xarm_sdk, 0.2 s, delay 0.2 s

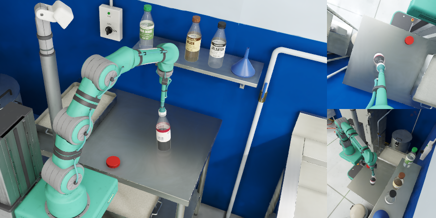R 233 551 224, 0 0 -100, -87 -49 0, 0. Camera 664 -753 1365, -24 73 -64, 93 36 6
arm.set_servo_cartesian([232.6, 551.3, 224.5, -179.9, -0.2, -60.4])
arm.set_gripper_position(0)

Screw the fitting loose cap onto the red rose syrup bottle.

arm.set_servo_cartesian([257.4, 541.8, 218.6, -180.1, 0.0, -60.0])
